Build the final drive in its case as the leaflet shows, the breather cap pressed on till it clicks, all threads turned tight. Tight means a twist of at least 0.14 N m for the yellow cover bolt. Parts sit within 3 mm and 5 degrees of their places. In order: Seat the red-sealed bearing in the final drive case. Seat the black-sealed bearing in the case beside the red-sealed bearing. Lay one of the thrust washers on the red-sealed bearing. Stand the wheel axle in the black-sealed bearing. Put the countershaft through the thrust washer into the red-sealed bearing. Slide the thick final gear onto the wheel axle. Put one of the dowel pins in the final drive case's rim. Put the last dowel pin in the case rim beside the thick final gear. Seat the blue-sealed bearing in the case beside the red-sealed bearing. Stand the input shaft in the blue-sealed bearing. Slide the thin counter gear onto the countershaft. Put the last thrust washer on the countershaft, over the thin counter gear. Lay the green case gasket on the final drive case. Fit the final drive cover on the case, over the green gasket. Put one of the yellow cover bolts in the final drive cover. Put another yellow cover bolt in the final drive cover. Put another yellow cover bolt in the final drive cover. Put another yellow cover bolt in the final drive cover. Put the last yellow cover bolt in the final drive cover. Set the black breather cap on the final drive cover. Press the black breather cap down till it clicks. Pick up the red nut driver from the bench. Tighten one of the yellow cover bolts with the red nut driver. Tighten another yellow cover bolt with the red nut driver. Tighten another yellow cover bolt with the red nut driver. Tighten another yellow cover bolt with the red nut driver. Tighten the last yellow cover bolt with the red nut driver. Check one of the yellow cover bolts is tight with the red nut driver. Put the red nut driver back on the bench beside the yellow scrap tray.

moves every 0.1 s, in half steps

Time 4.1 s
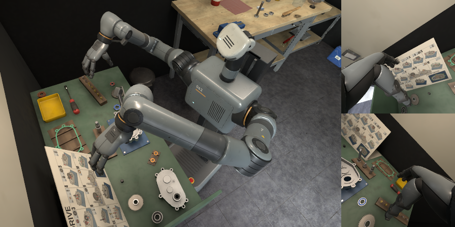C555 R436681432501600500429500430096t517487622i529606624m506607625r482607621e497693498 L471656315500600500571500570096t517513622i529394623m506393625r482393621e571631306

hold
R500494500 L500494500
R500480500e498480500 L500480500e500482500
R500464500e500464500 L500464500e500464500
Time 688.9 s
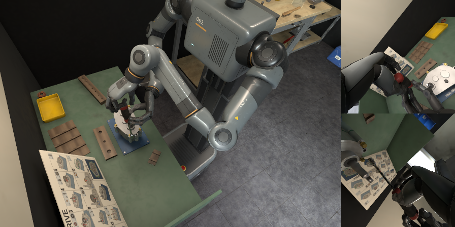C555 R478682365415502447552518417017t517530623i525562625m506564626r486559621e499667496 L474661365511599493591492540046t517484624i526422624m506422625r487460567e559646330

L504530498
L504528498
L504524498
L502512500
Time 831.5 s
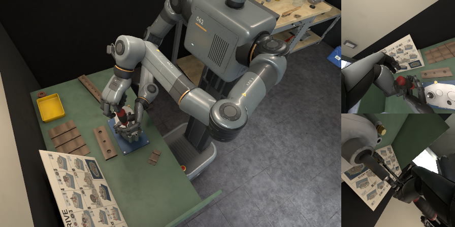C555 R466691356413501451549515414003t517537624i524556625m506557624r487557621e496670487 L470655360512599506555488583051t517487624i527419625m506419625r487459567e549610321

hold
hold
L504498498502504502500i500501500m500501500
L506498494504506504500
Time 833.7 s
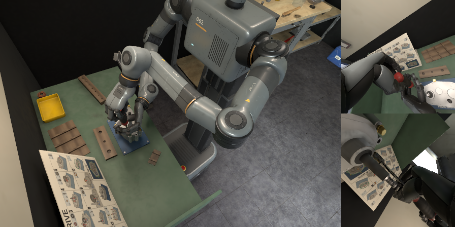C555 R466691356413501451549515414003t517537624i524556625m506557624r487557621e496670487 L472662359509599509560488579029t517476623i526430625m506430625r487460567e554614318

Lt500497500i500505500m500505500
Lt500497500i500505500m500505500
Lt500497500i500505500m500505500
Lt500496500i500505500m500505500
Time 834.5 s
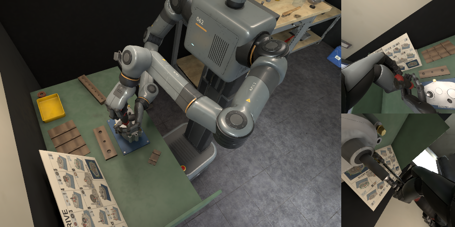C555 R467691356413501451549515414003t517537624i524556625m506557624r487557621e496670487 L472661359509599509560488579016t518472624i525441625m506438626r487460567e554614317

Lt499493500i499506500m500508499
Lt499492499i500505499
Lt500495498i500503499m500504498
Lt500491498i500503499m500507497r500500499
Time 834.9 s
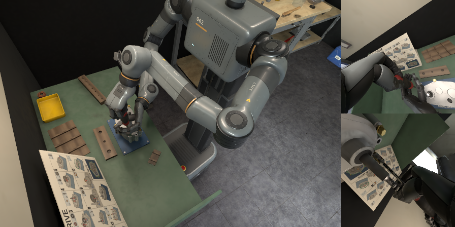C555 R467691356413500451549515414003t517537624i524556625m506557624r487557621e496670487 L472661359509599509560488579011t517471624i524448624m506438627r487460567e554614317

Lt501488497i500503499m500509496r500500497
L498504502t500497499i500499500m500504498r500501500
Lt500493498i500501499m500507497r500500499
Lt500492498i500502499m500509497r500500498
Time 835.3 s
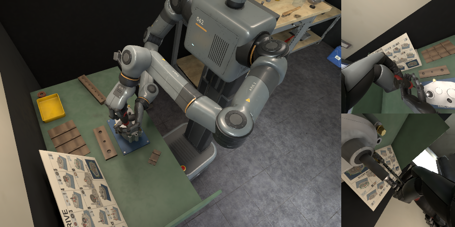C555 R467691356413501451549515414003t517537624i524556625m506557624r487557621e496670487 L472661359509599509560488579011t517470624i524449624m506437626r487460566e554614318

hold
Li500502500r500500497
Lr500500497
hold
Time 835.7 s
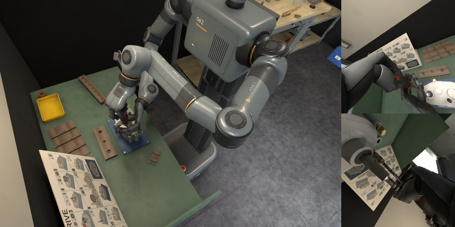C555 R467691356413501451549515414003t517537624i524556625m506557624r487557621e496670487 L472661359509599509560488579009t517469624i524450624m506437626r487460562e554614318

Lr500500497
Lr500499498
Lr500499498
hold
Lt500496499i500496501m500505498r500500501
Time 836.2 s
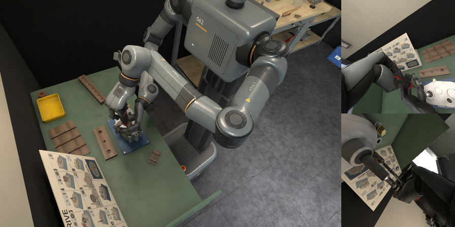C555 R467691356413501451549515414003t517537624i524556625m506557624r487557621e496670487 L472661359509599509560488579009t517469624i524450624m506437626r487459559e554614318

Lt500505500i501485502m500496499r500501504
Lt500513500i502479501m500487499r500501506
Lt500514500i502478500m500487499r500500506
Li502483500r500500504
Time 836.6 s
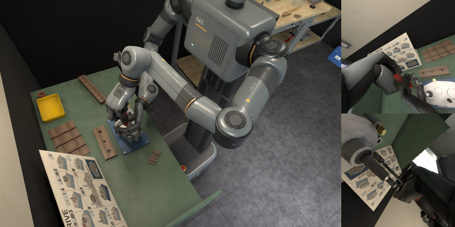C555 R466691356413501451549515414003t517537624i524556625m506557624r487557621e496670487 L472662359509599509560487579028t517477624i525435625m506429625r487460563e554614318

Li501491500
Lr500500501
hold
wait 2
L502500498t500501500i500498500m500498500
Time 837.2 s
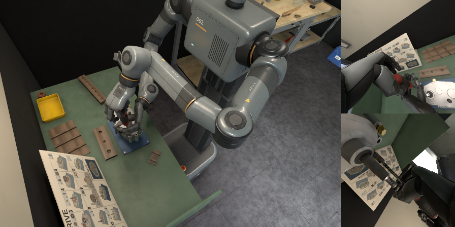C555 R466691356413501451549515414003t517537624i524556625m506557624r487557621e496670487 L472662359509599509560488579045t517485624i526423625m506422624r487459566e554614318

L506500494502500502500
L508500495504500504500m500499500
L508500495504500504500
L506504496502500504500
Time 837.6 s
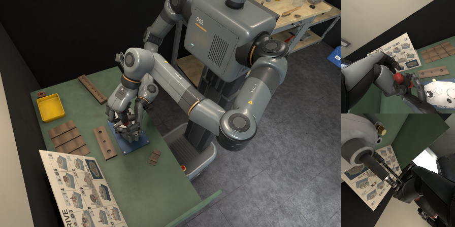C555 R466691356413501451549515414003t517537624i524556625m506557624r487557621e496670487 L473662358507599511560488579048t517485624i526421625m506421624r487459566e557615316

L504512500
L502520502
L502526502
L502528502
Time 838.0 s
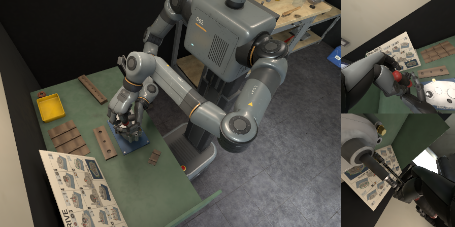C555 R466691356413501451549515414003t517537624i524556625m506557624r487557621e496670487 L474666359506599511560488579048t517485624i526421625m506421624r487459566e558617316

L502528502
L502522502
L502516502
L500510502
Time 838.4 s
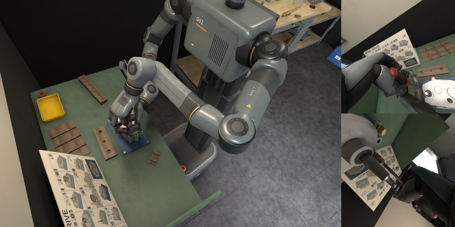C555 R466691356413501451549515414003t517537624i524556625m506557624r487557621e496670487 L474671359506599511560488579048t517485624i526421625m506421624r487459566e558619316

hold
hold
L500498498500500498500t500499500i500502500m500501500
L498498498t500495500i499506500m500505500
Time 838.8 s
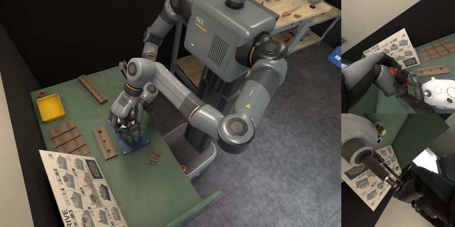C555 R466691356413501451549515414003t517537624i524556625m506557624r487557621e496670487 L474671359506599511560488579048t517485624i526421625m506421624r487459566e558619316

L500498502
L502500504498500500500t500495500i499506499m500505500e498494500
L506500506498500502500t500499500i500502499m500501500e498494500
L505498510496500502500t500497500i500503500m500502500r500500499
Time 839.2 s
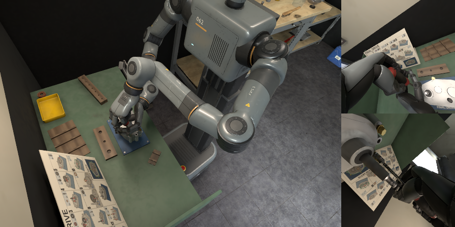C555 R466691356413501451549515414003t517537624i524556625m506557624r487557621e496670487 L474671360506599510560488579036t517480624i526428624m506426624r487459566e557618317

L507498511496500504500t500499500i500501500m500502500r500500501
L507498513496500504500t500498500m500501500r500501500
L509500511494500504500t501494499i500503499m500504499r500500498
L507500513494500504500t500499500i500499500m500501500r500501500
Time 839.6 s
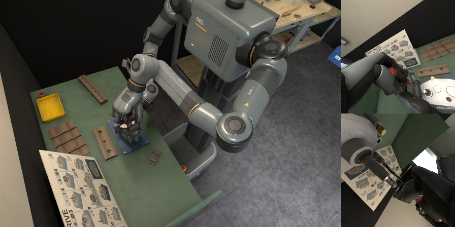C555 R466691356413501451549515414003t517537624i524556625m506557624r487557621e496670487 L476671362503600506561493579032t517478623i526430624m506428624r487460566e557619317

L507500513494500504500r500500501
L507500511494500504500
L505500508496500502500
L504500506496500502500
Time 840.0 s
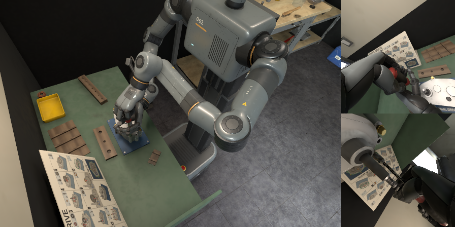C555 R466691356413501451549515414003t517537624i524556625m506557624r487557621e496670487 L477671364501600502561498580032t517478624i526428624m506429624r487460567e556619318

hold
hold
L500500500
hold
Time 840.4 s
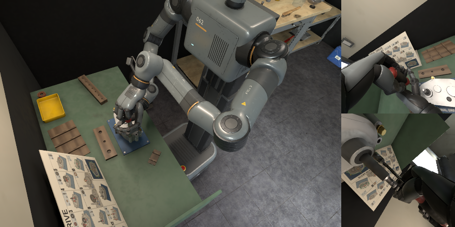C555 R466691356413501451549515414003t517537624i524556625m506557624r487557621e496670487 L477671364501600501561499580033t517478624i526428624m506429624r487460567e555619318

hold
hold
hold
hold
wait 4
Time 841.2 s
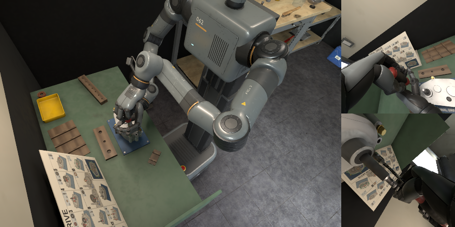C555 R466691356413501451549515414003t517537624i524556625m506557624r487557621e496670487 L477671364501600501561499580033t517478624i526428624m506429624r487460567e555619318

L498500498
Lt500497500i500502500m500502500
L498498498t500495500i500504500m500505500
hold
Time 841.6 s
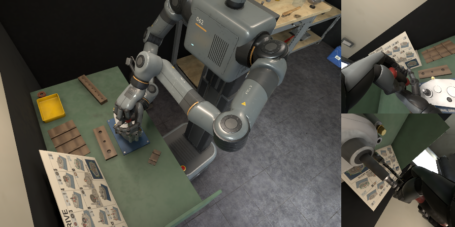C555 R466691356413501451549515414003t517537624i524556625m506557624r487557621e496670487 L477671364501600501561499580029t517476624i526430624m506430625r487460567e555619318

Lt500495500i500504500m500505500
Lt500499500i500501500m500501500
Lt501488497i500506499m500505498r500500498
Lt502477493i499511497m500510496r500500497
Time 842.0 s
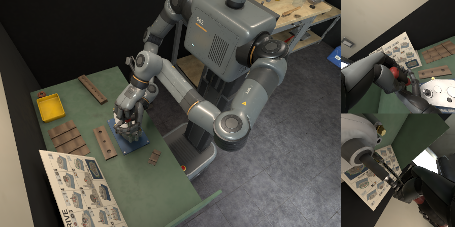C555 R467691356413501451549515414003t517537624i524556625m506557624r487557621e496670487 L477670364500600501561499580026t517475624i526431625m506433625r487460567e555619318

Lt503471490i499515496m500513495
Lr500500497
L502516498t502482493r500500497
L500518498500500498500t502487496r500500497
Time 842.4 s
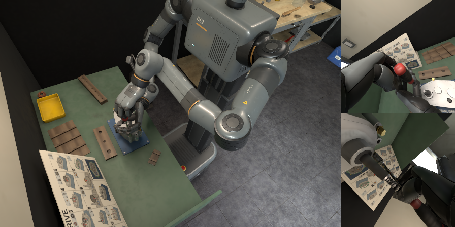C555 R466691357413500451549515414005t517535624i524556625m506557624r487557621e496670487 L477669364500600500560500580000t518453617i525437623m506445620r487460563e555618318

Lt500498501m500500501r500500497
Lt497522508i500495502m500490505r500500505
hold
R500500500 L500498498500500500500
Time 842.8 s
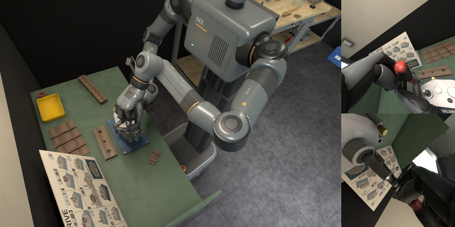C555 R466691357413501450549515414005t518535624i524556625m506557624r487557621e495670487 L477671364500600500560500580009t517464622i525437624m506439624r487460565e555619318

Lt500509502i500497501
Rt499503499 Lt500502501m500499500
hold
hold
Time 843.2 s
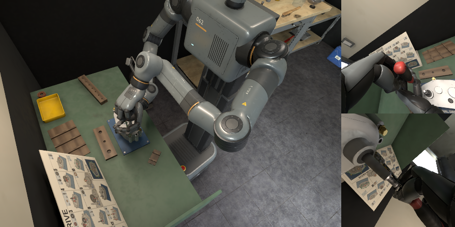C555 R466691357413501450549515414003t517537624i524556625m506557624r487557621e495670487 L477670363500600500560500580020t517472624i525434625m506436625r487460567e556619318

hold
hold
hold
R500500500 Li500501500
Rt500499500
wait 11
Rt500500501
hold
hold
Rt501501500
hold
Rt501502499
hold
hold
Li500501499
hold
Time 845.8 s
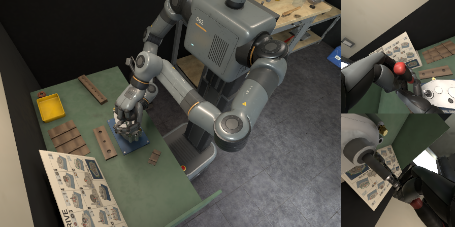C555 R466691357413501450549515414002t517538623i524556625m506557624r487557621e495670487 L477670363500600500560500580019t517471624i525436624m506436625r487460567e556619318

hold
Rt499500500
hold
hold
Rt500499500
Li500500501
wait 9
Rt500501500
hold
hold
hold
Li500500499
hold
hold
hold
hold
Rt499500500
hold
hold
hold
Li500501501
hold
hold
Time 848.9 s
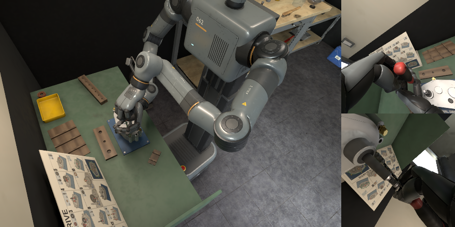C555 R466691357413501450549515414003t516537624i524556625m506557624r487557621e495670487 L477670363500600500560500580019t517471624i525436625m506436625r487460567e556619318

Rt501500500
hold
hold
Li500500499
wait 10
Rt499500500
hold
hold
hold
hold
Li500500501
hold
Rt501500500
hold
hold
Li500501499
hold
Rt500501500
hold
hold
hold
hold
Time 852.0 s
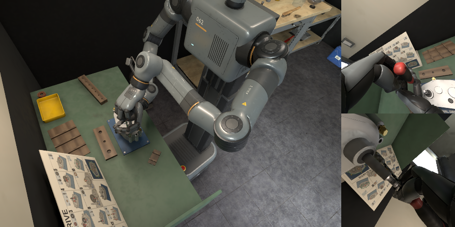C555 R466691357413501450549515414003t516537624i524556625m506557624r487557621e495670487 L477670363500600500560500580019t517471624i525435625m506436625r487460567e556619318

Rt499500500
hold
Li500499500
hold
Rt500500499
hold
Li500501500
hold
Rt500500501
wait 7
Rt501501499
Lt500504500i500496500m500496500
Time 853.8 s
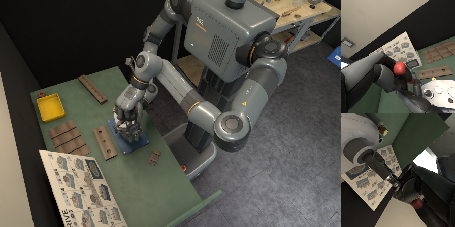C555 R466691357413501450549515414003t517537623i524556625m506557624r487557621e495670487 L477670363500600500560500580019t517471624i525435625m506436625r487460567e556619318

Lt500509500i501489500m500490500
Lt500514500i501485500m500486500
Lt500515500i501485500m500485500
Rt500499501 Li501491500
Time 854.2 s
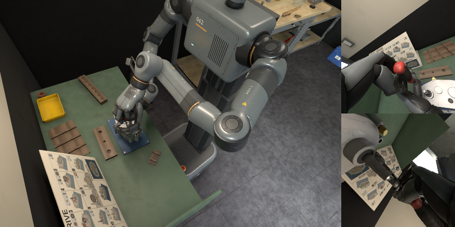C555 R466691357413501450549515414002t517538623i524556625m506557624r487557621e495670487 L477670363500600500560500580045t517484624i526421625m506422625r487460567e556619318

hold
hold
hold
L500500502
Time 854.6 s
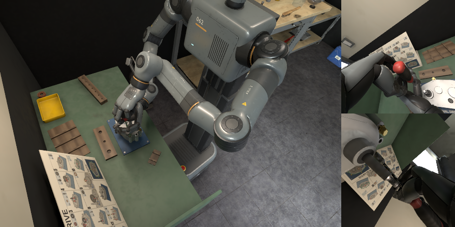C555 R466691357413501451549515414004t517537624i524556625m506557624r487557621e495670487 L477670363500600500560500580055t516489624i527417625m506417625r487460567e556619318

L496500506498500498500
L491500509494500494500
L485500513493500491500
L483500515493500491500
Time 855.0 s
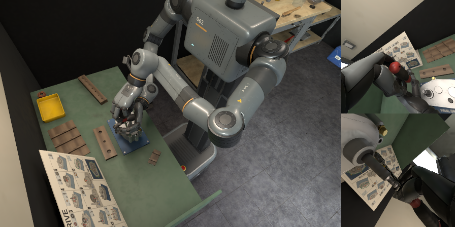C555 R466691357413501451549515414004t517537624i524556625m506557624r487557621e495670487 L474670365505600496560500580055t517489624i527417625m506417625r487460567e551619320

L485498515493500491500
L489498511495506492500t500499500i500501500m500501500
L493498508498522494500
L496500504502536496500
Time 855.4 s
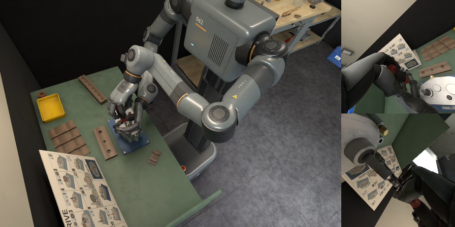C555 R466691357413501451549515414004t517537624i524556625m506557624r487557621e495670487 L472670368510599493569499573054t517488624i527418625m506418625r487460567e547617323

L500500500504550496500
L502500500506564494500e543480465
L502500500508574495500
L500498500508580495500
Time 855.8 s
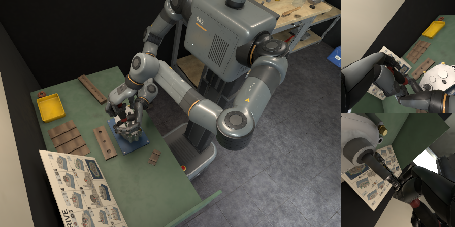C555 R466691357413501450549515414004t517537624i524556625m506557624r487557621e495669487 L472670368510599492595492531054t517488624i527418625m506418625r487460567e556614317

L502500500508582495500e548476470
L502500498508582495500
L500498500511582493500
Rt499501499 L500498500510578495500
